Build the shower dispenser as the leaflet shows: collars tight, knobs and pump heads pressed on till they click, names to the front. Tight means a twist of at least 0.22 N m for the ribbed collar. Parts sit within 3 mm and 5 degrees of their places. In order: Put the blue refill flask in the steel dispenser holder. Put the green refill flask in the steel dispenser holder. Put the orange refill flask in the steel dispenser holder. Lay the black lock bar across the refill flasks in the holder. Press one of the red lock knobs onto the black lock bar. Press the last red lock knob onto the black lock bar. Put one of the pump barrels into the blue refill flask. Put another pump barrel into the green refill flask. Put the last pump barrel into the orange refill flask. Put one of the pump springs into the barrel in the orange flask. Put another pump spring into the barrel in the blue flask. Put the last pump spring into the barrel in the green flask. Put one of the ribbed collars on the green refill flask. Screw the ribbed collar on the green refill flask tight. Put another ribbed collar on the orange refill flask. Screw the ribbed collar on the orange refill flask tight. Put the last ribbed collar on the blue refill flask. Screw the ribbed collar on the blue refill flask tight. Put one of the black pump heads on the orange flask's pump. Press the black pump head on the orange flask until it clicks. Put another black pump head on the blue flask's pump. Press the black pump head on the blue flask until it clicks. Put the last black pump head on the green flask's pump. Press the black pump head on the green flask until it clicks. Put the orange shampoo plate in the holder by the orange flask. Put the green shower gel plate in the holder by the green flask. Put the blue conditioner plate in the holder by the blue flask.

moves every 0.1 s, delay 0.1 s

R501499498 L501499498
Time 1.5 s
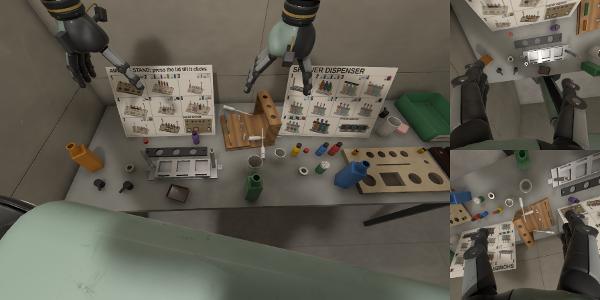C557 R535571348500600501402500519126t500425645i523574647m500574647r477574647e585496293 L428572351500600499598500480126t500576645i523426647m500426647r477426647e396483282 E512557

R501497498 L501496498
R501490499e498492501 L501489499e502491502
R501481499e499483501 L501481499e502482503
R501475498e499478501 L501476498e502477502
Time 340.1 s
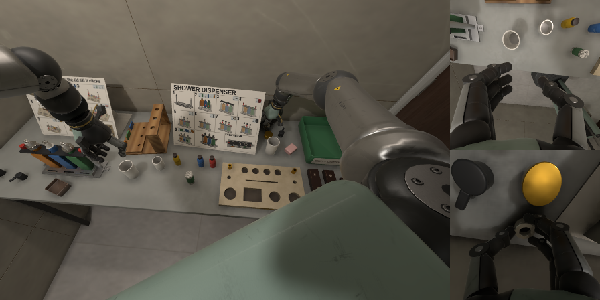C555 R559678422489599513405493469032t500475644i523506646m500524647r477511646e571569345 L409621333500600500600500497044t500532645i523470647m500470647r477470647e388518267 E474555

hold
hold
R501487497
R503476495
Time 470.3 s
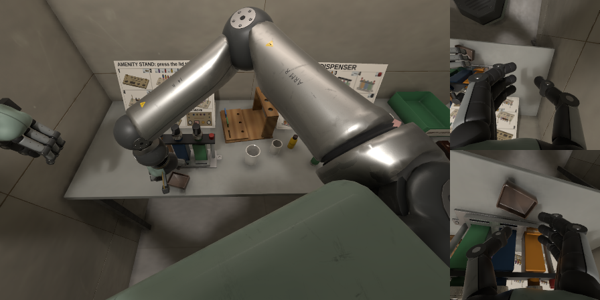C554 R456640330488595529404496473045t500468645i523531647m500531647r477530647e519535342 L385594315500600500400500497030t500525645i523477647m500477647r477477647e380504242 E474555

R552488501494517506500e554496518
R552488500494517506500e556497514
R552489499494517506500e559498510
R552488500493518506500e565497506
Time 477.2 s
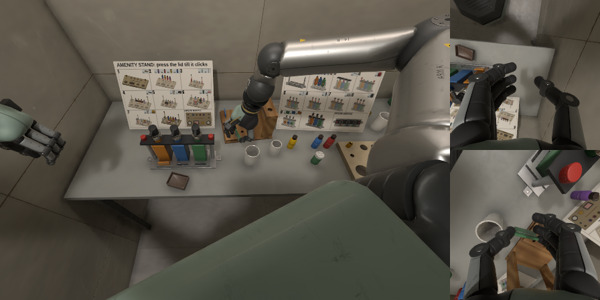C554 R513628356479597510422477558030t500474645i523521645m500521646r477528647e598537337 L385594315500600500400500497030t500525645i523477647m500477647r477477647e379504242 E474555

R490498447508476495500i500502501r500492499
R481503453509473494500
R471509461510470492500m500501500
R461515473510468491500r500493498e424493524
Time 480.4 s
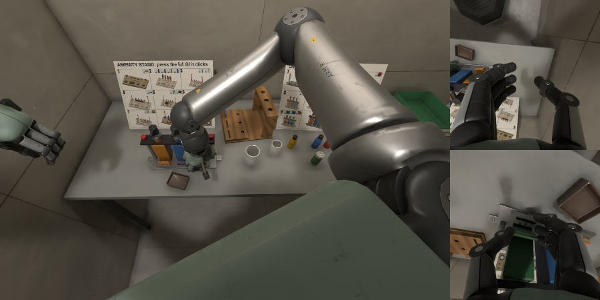C554 R477646343494596528409507458033t500473645i523523646m500523646r477528647e539539348 L385594315500600500400500497030t500525645i523477647m500477647r477477647e379504242 E474555

R501499502508500500500
R501499502510501500500
R500499502510501501500
R500499501510500501500
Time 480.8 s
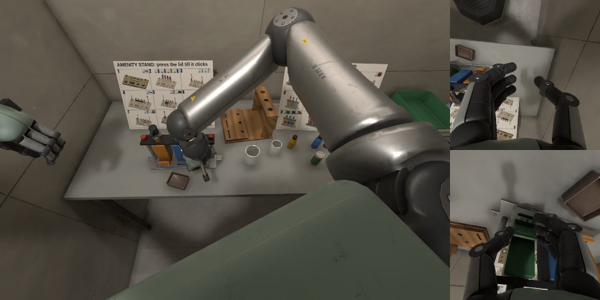C554 R477646344494591541409511460033t500473645i523523646m500523646r477528647e533539347 L385594315500600500400500497030t500525645i523477647m500477647r477477647e379504242 E474555

R501500501510500500500e481501495
R501500501510501500500e475496492
R501500502510501500500e471491489
R501500502510501500500
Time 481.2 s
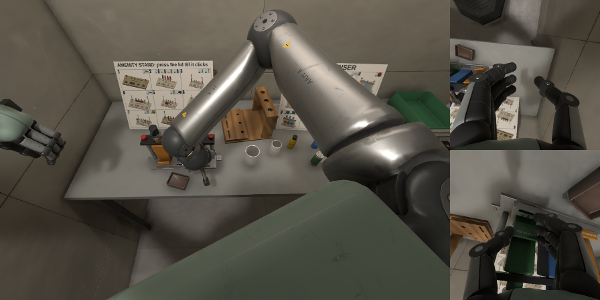C554 R477646345494584553409517463033t500473645i523523646m500523646r477528647e522538343 L385595315500600500400500497030t500525645i523477647m500477647r477477647e379504242 E474555

R501500501509500500500e481509493
R501500500506500501500
R502500500501500501500
R502500497494500501500
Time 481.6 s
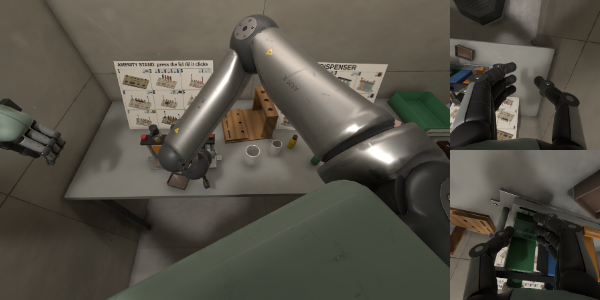C554 R477646346493580560409519464033t500473645i523523646m500523646r477528647e518539342 L385594315500600500400500497030t500525645i523477647m500477647r477477647e379504242 E474555

R502501493487500501500
R501501492485499502500
R501501493487499502500i500499500
R501500494491499501500
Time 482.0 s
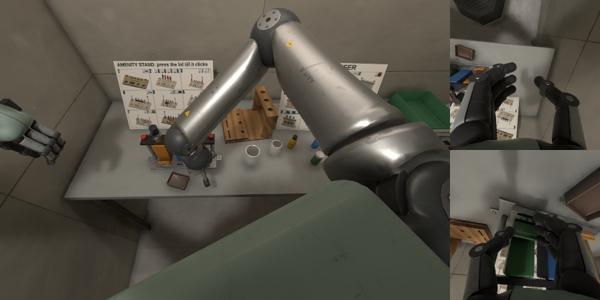C554 R477647343491589544408510461033t500473645i523523646m500523646r477528647e530538346 L385594315500600500400500497030t500525645i523477647m500477647r477477647e379504242 E474555

R501500496495499501500
hold
hold
R501499500499500500500i500501500
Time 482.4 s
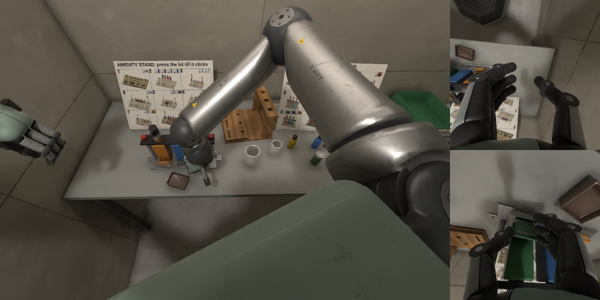C554 R477647342490591540409508460033t500473645i523522646m500523646r477528647e533538347 L385594315500600500400500497030t500525645i523477647m500477647r477477647e379504242 E474555

hold
hold
R501499500497500500500
R501499501495500501500
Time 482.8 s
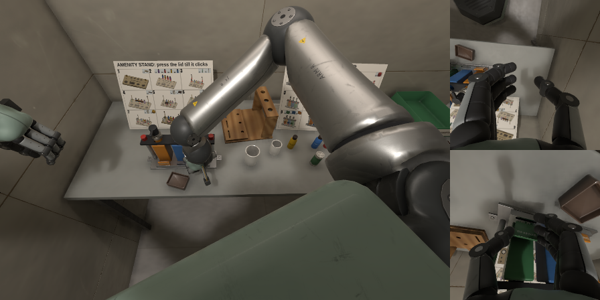C554 R477647342491592537409507460033t500473645i523523646m500523646r477528647e535538347 L385594315500600500400500497030t500525645i523477647m500477647r477477647e379504242 E474555

R502502499506500504500
R504506494520499507500
R503507490525498507500i500499500e444517485
R502506491524498506500t500506499m500499500e427514473
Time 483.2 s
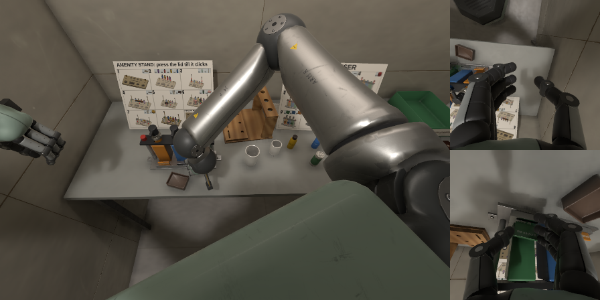C554 R478649341483582555409508460033t500473645i523523646m500523646r477528647e524542344 L385594315500600500400500497030t500525645i523477647m500477647r477477647e379504242 E474555

R500505494517498504500t500507498r500492498e438509472
R499503497508499502500t500508498i500498499m500498499r500491498e465504482
R501503499502500500500t500504499i500500499m500501500r500493498
R503501500498500500500t500503499i500501500
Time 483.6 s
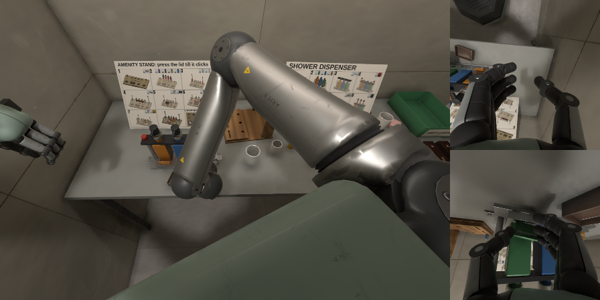C554 R478651340479572567409511460031t500473645i523521645m500522646r477528647e508544337 L385594315500600500400500497030t500525645i523477647m500477647r477477647e380504242 E474555

R504499501493501500500
R503498501490501499500
R502498502489500499500t500505499i500499500m500499500r500492499e542491519
R501499503488500498500t500507499m500498500r500491499e547498519
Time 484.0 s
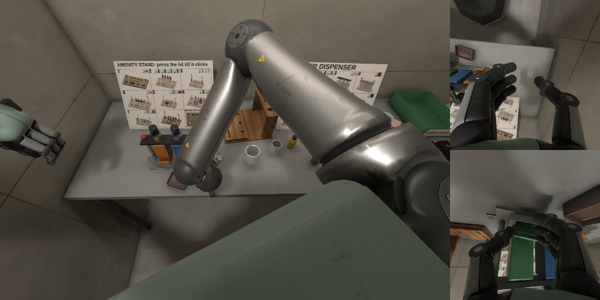C554 R479651341481579558409507460033t500473645i523522646m500523646r477528647e520540343 L385594315500600500400500497030t500525645i523477647m500477647r477477647e379504242 E474555

R500499504487501496500t500508498i500498499r500490498
R499500505486502493500t500508498m500498499
R498501505485501492500i500498500r500490498
R497502505484501493500t500505499i500499500m500499500
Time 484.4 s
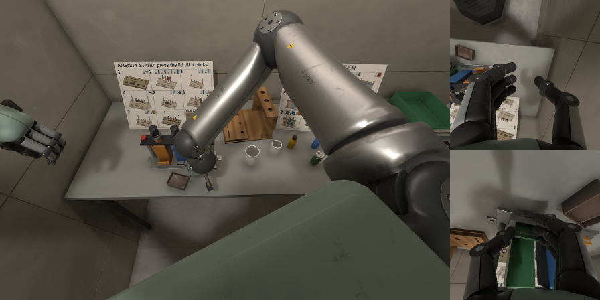C554 R478652342490591541409508460028t500475644i523520645m500521645r477529647e531539346 L385595315500600500400500497030t500525645i523477647m500477647r477477647e379504242 E474555

R498503504487501495500
R499504503491500498500m500501500
R500504501495500500500t500504499i500501500m500501500r500491498
R501502500497500501500t500503500i500502501m500502501r500492499
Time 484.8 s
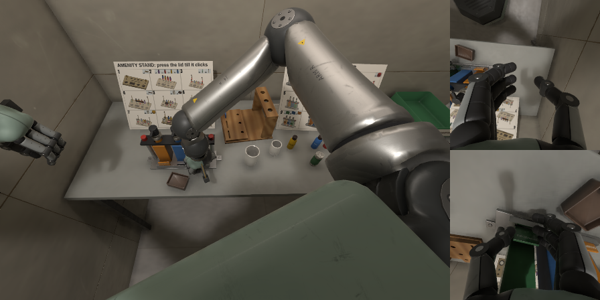C554 R477653343494596528409506460029t500474644i523520645m500521646r477528647e535539347 L385595315500600500400500497030t500525645i523477647m500477647r477477647e379504242 E474555

R501501499r500491498
Rt500504499i500501500
Rr500493499
Rt500504499r500494499
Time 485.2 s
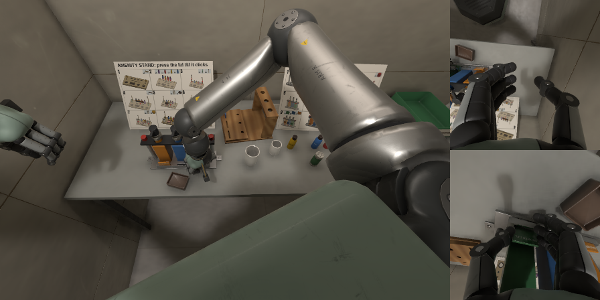C554 R477653343493596527409505459031t500474645i523521646m500523647r477526647e536539348 L385595315500600500400500497030t500525645i523477647m500477647r477477647e379504242 E474555

hold
R501500500m500499499
R501499500t500505499r500492498
R501499498t500506499r500491498
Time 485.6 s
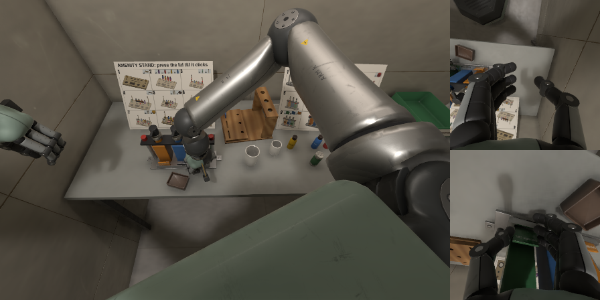C554 R477653344493596527409505459031t500473645i523522646m500522646r477528647e536539348 L385595315500600500400500497030t500525645i523477647m500477647r477477647e379504242 E474555

R502499497500499500500i500499500
R502499497t500505499i500500501m500501500r500492498
R501499498500499500500t500502500i500501501m500502501r500493499
R501499499
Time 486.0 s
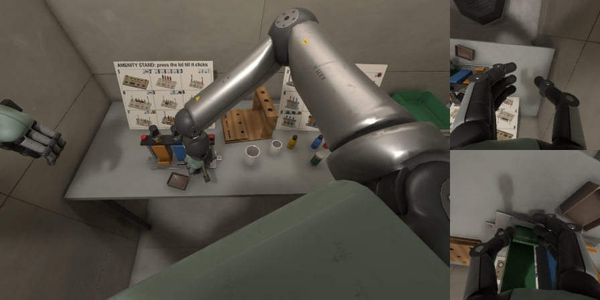C554 R477653343493596527409505458032t500473645i523522646m500522646r477528647e536539347 L385595315500600500400500497030t500525645i523477647m500477647r477477647e379504242 E474555

Rt500503499i500501500
hold
hold
hold
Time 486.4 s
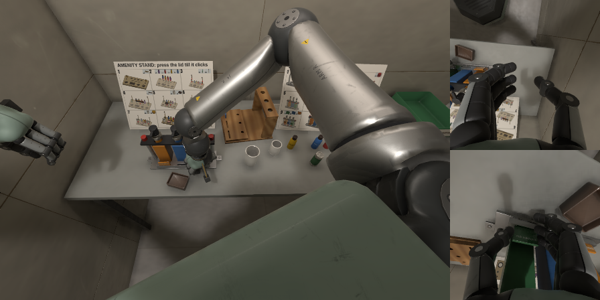C554 R477653343493596526409505458034t500472645i523523646m500524647r477527647e536539347 L385595315500600500400500497030t500525645i523477647m500477647r477477647e379504242 E474555

R501500500
hold
R501501500
R501502500499500500500
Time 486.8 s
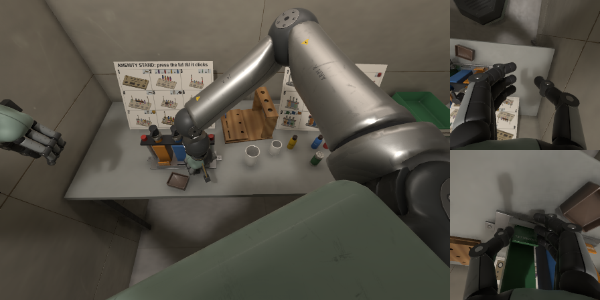C554 R477653343493596526409505458034t500472645i523523646m500524647r477527647e536539348 L385595315500600500400500497030t500525645i523477647m500477647r477477647e379504242 E474555

R501502500
R501501500498500500500
R500501500498500500500
hold
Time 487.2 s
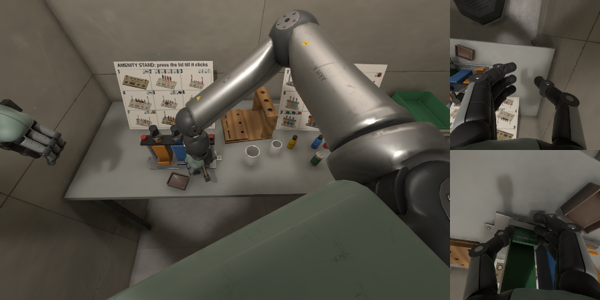C554 R477654343494597524409504458034t500472645i523523646m500524647r477527647e537540348 L385595315500600500400500497030t500525645i523477647m500477647r477477647e379504242 E474555

Rt500505499
Rm500499500r500493498
hold
Rt500506499i500499500
Rt500507498m500499499r500493498
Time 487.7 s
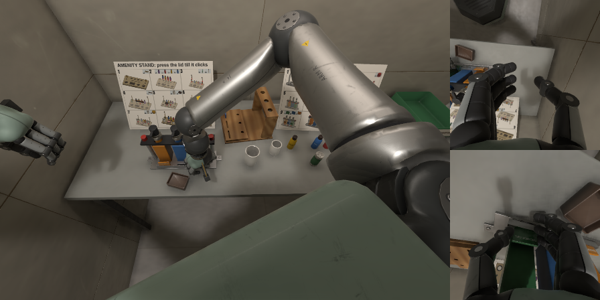C554 R477654343494597524409504458033t500472645i523523646m500523647r477527647e537540348 L385595315500600500400500497030t500525645i523477647m500477647r477477647e379504242 E474555

Rt500506499r500494499
Rt500502500m500501500r500498500
Rt500499500i500501500r500500501
Ri500502500r500500499
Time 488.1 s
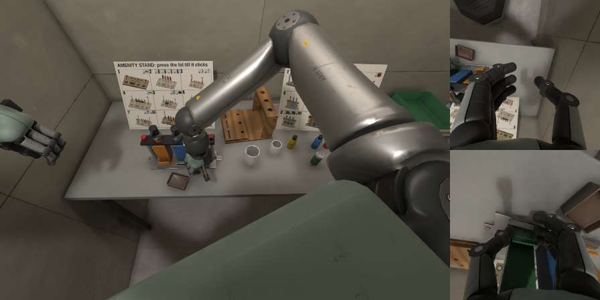C554 R477654343494597524409504458033t500472645i523522646m500523646r477528648e537540348 L385595315500600500400500497030t500525645i523477647m500477647r477477647e379504242 E474555

Rt500498500m500502500r500500499
Rt500498500i500503500m500502500r500501499
Rt500496500i500504500m500504500r500503500
Rt500495500
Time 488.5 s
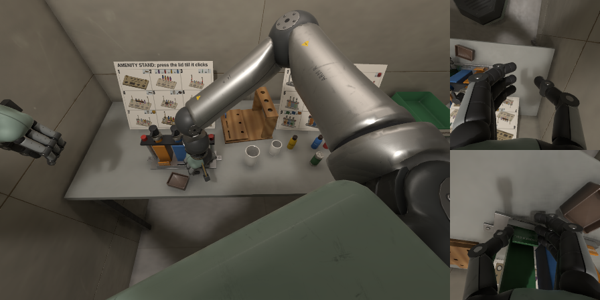C554 R477654343494597524409504458037t500470645i523525646m500525646r477530647e537540348 L385595315500600500400500497030t500525645i523477647m500477647r477477647e379504242 E474555

Rr500501500
Rt500499500i500503500m500503500
Rt500501500r500499499
hold
Rr500499500
Rt500501500
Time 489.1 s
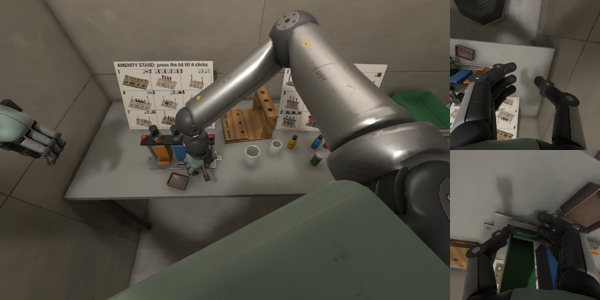C554 R477654343493597524409504458044t500468645i523529646m500529646r477530647e537540348 L385595315500600500400500497030t500525645i523477647m500477647r477477647e379504242 E474555

hold
R502498498t500499500i500502500m500502500r500501500
R502490493
R504480486499502501500
R510474475498506502500e507485499
R518473468498511504500e511484499
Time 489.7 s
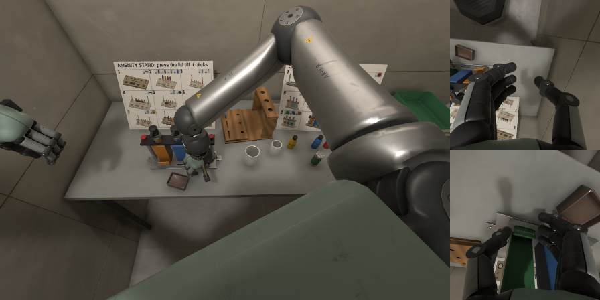C554 R478649339493597523408503460046t500468645i523531646m500531646r477531647e539535347 L385595315500600500400500497030t500525645i523477647m500477647r477477647e379504242 E474555

R531473478496518506500e533485501
R542473492494525508500e558488502
R548476502492528509500e573492497
R549477509492530509500
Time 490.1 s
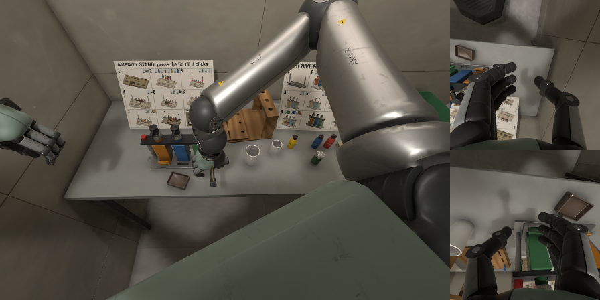C554 R493637332489598519401491490046t500467645i523531646m500531646r477531647e562529348 L385594315500600500400500497030t500525645i523477647m500477647r477477647e380504242 E474555

R544480517492530509500
R538483526491529508500
R528490537491526506500
R517496546493522505500e528507487
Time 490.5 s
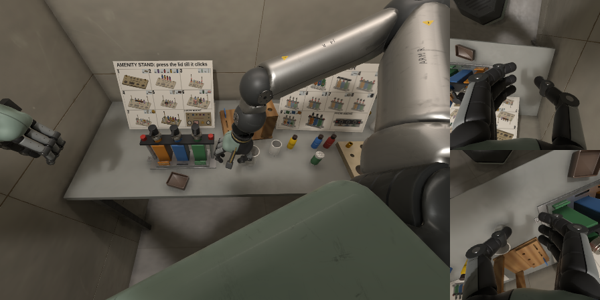C554 R510628341483598512409480535046t500467645i523531646m500531646r477531647e592532339 L385594315500600500400500497030t500525645i523477647m500477647r477477647e379504242 E474555

R507501552494519504500e511503495
R501503553495515503500
R500504553496513502500
R500504552496513503500
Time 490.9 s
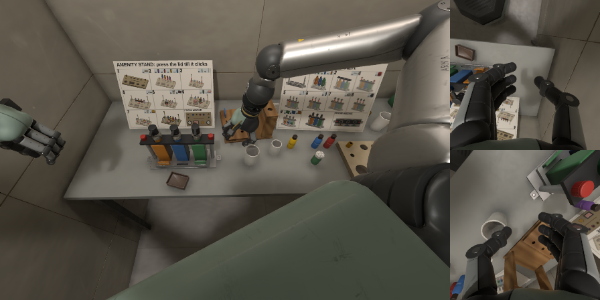C554 R513629364480598508422479560046t500467645i523531646m500531646r477531647e594533338 L385594315500600500400500497030t500525645i523477647m500477647r477477647e379504242 E474555

R500504551496514503500
R501505551496514502500e478502511
R499505552496513502500
R498505552497513502500
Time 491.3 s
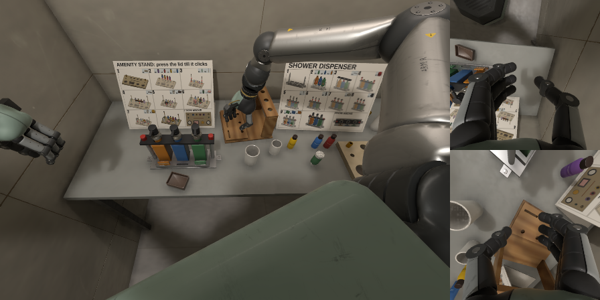C554 R513631387477597505437482576046t500467645i523531646m500531646r477531647e585535343 L385594315499600500400499497030t500525645i523477647m500477647r477477647e379504242 E474555

R493509550497512502500
R488514548498509502500
R482518542499506501500
R479520533
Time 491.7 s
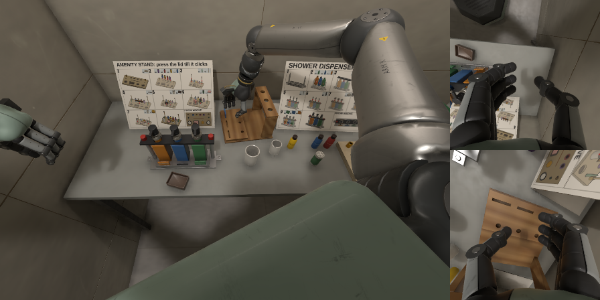C554 R509637409475597503450485585046t500467645i523531646m500531646r477531647e566542348 L385594315499600500400499497030t500525645i523477647m500477647r477477647e379504242 E474555

R481516522
R487511514
R493505507
R497502502
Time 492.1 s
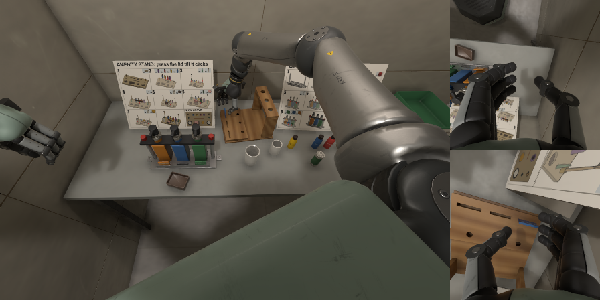C555 R503643417475597503451485586046t500467645i523531646m500531646r477531647e553548349 L385594315500600500400500497030t500525645i523477647m500477647r477477647e379504241 E474555

hold
R501500499
hold
hold
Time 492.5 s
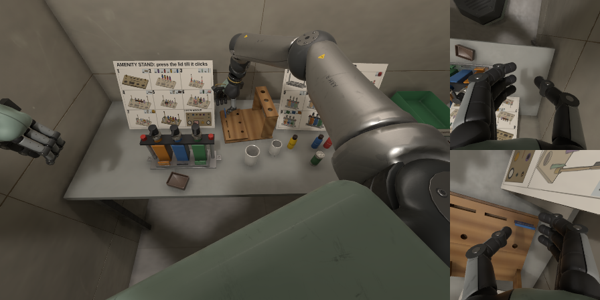C555 R501644419475597504451484586046t500467645i523531646m500531646r477531647e550549349 L385594315500600500400500497030t500525645i523477647m500477647r477477647e379504241 E474555

hold
hold
hold
R500499497
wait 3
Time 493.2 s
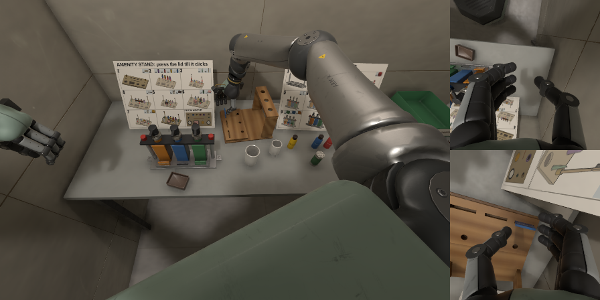C554 R501644418475597504451484586046t500467645i523531646m500531646r477531647e551549349 L385594315500600500400500497030t500525645i523477647m500477647r477477647e379504242 E474555

R498507498
R495516497e486511500
R495518497499500500500e485512498
R498513498e487511498
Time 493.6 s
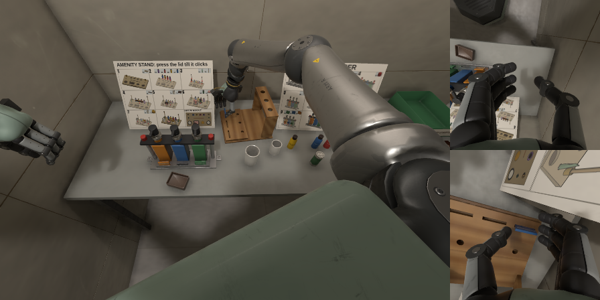C554 R499649418475597503451485586046t500467645i523531646m500531646r477531647e547551349 L385594315500600500400500497030t500525645i523477647m500477647r477477647e379504241 E474555

R500506498e492509498
Re495504498
hold
hold
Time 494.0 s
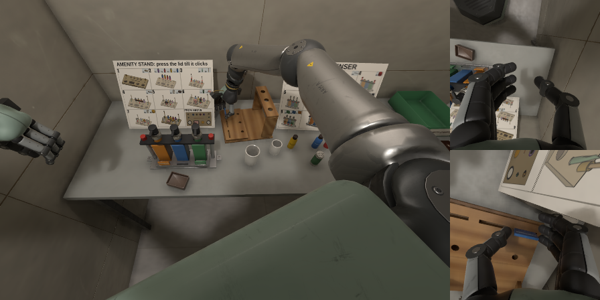C554 R499651418475597503451485586046t500467645i523531646m500531646r477531647e547553349 L385594315500600500400500497030t500525645i523477647m500477647r477477647e379504241 E474555

Rt500502500i500499500m500499500r500498500
Rt500505500i500495500m500495500r500495500
Rr500495500
Rt500505500i500495500m500495500r500495500
Rt500502500i500499500m500499500r500499500
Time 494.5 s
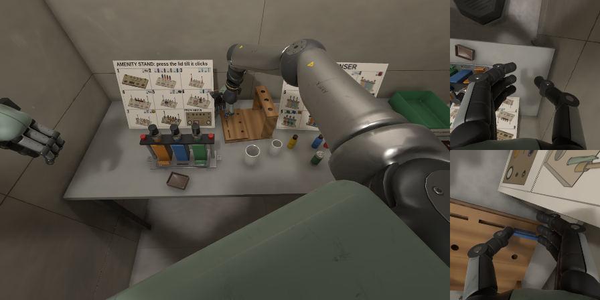C555 R499651418475597503451485586038t500471645i523526646m500526646r477528647e547553349 L385594315500600500400500497030t500525645i523477647m500477647r477477647e379504241 E474555

Rt500504499i500499500m500499500r500497499
Rt500508498i500498499m500498499r500494498
Rt500511497i500496499m500496499r500492498
hold
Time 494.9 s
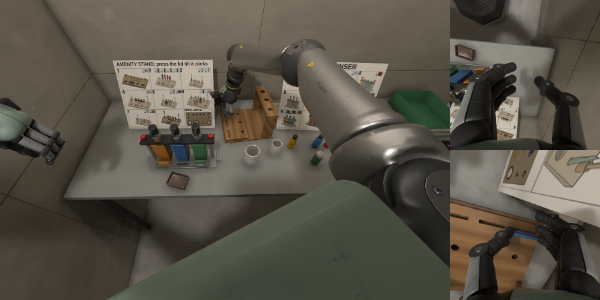C554 R499651418475597503451485586033t500474644i523524646m500524646r477529647e547553349 L385594315500600500400500497030t500525645i523477647m500477647r477477647e379504241 E474555

Rt500506499m500498500
Rt500502500i500500501m500500501
hold
Ri500501500m500501500
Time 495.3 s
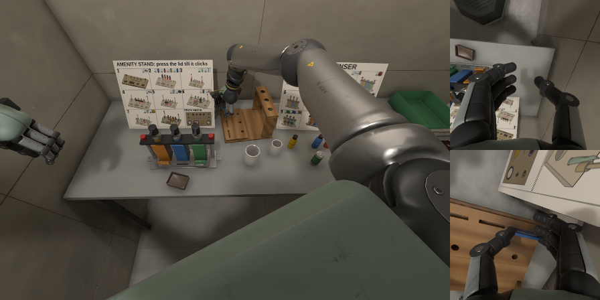C554 R499651418475597503451485586032t500474645i523523646m500523646r477529647e547553349 L385594315500600500400500497030t500525645i523477647m500477647r477477647e379504241 E474555

R500498498r500493499
R500493498t500503499r500494499
R501487498i500501500m500501500
R502484498
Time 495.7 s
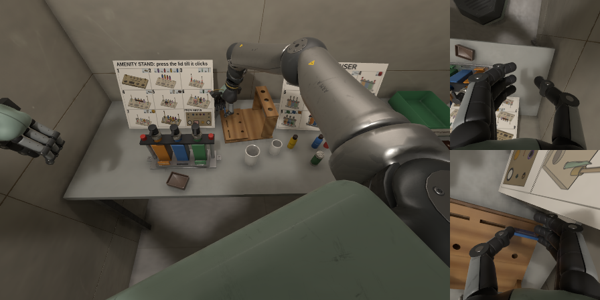C555 R499648418475597503451485586033t500473645i523523646m500524646r477528647e548551349 L385594315500600500400500497030t500525645i523477647m500477647r477477647e379504241 E474555

R505484496
R514481491t500505499i500499500m500499500r500493499
R524479485
R531476478500499500500
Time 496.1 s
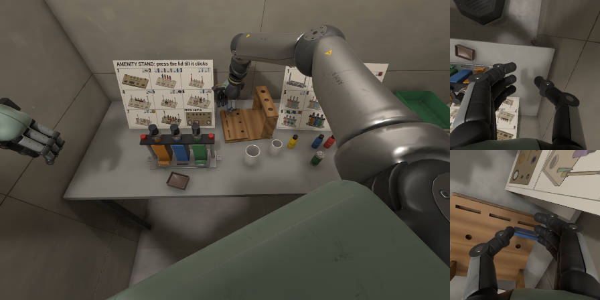C555 R505641415475597503451485586033t500473645i523523646m500523646r477528647e559544349 L385594315500600500400500497030t500525645i523477647m500477647r477477647e379504241 E474555

R533475469501497500500
R523479459503493500500e550482488
R512485450504489499500t500506498e543484486
R502490446504487498500i500499500m500499500r500492498
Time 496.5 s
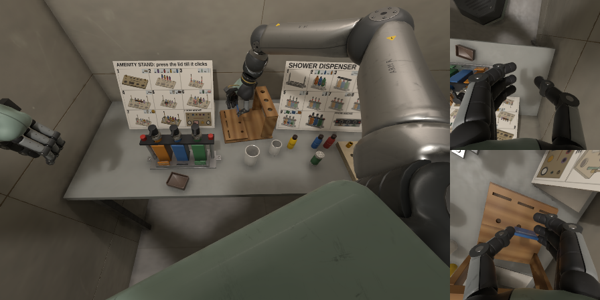C554 R515633399476597506443481580032t500474645i523523646m500523646r477528647e582537344 L385594315500600500400500497030t500525645i523477647m500477647r477477647e379504242 E474555

R497494445504486497500t500505499
R495494445505486498500t500503499i500501500m500501500r500493498
R496494445505486498500
R497494445505486497500r500493499e512493493
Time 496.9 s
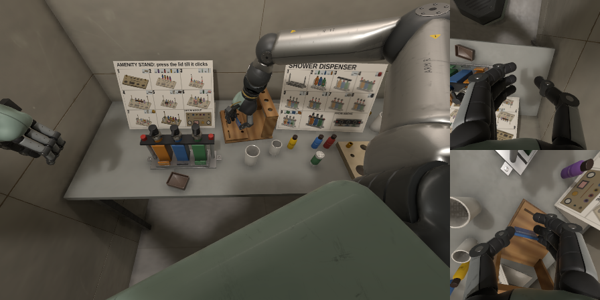C554 R514630375478597509427477565032t500473645i523523646m500523646r477528647e594535339 L385594315500600500400500497030t500525645i523477647m500477647r477477647e379504242 E474555

R497494445505486497500r500494499
R496494445504485497500t500505499
R495494445504485497500i500499500m500499500r500493499
R490496447505484496500
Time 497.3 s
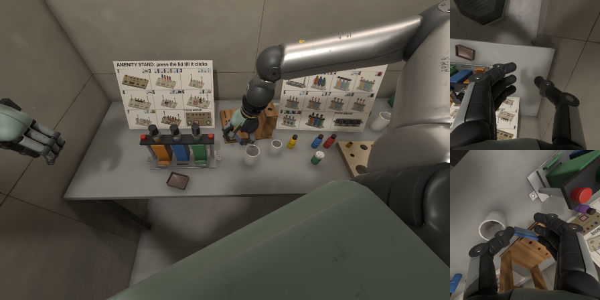C554 R512628352480597512414477545033t500473645i523523646m500524646r477528647e596533337 L385594315500600500400500497030t500525645i523477647m500477647r477477647e379504242 E474555

R484498450506482495500e469489514
R472503458507478495500e447485519
R461507468508476494500
R454511481507477493500t500504499m500501500
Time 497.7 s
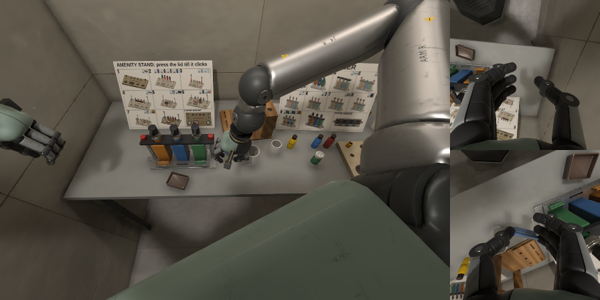C554 R500629334483597517403481513032t500473645i523522646m500523646r477528647e574527345 L385594315499600500400499497030t500525645i523477647m500477647r477477647e379504242 E474555

R450513490507478494500i500501500
R448514495507478494500
R450514497506478494500t500505499e432504497
R450514499506479494500t500506499i500499500m500499500r500492498
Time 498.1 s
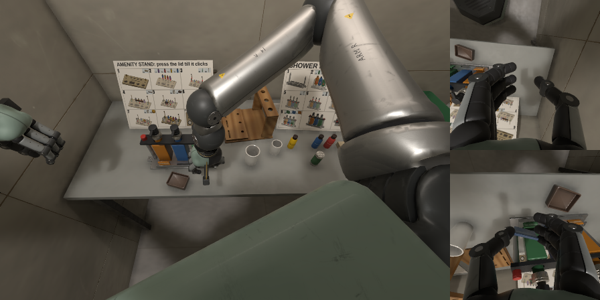C554 R478636331487597522403492479033t500473645i523523646m500524646r477528647e542528347 L385594315500600500400500497030t500525645i523477647m500477647r477477647e379504242 E474555

R452515502506480494500t500508498i500498500m500498500r500491498
R461517512505486496500i500497500m500497500
R473518521503492498500t500509498r500490498
R487514522i500498500m500498500r500489498
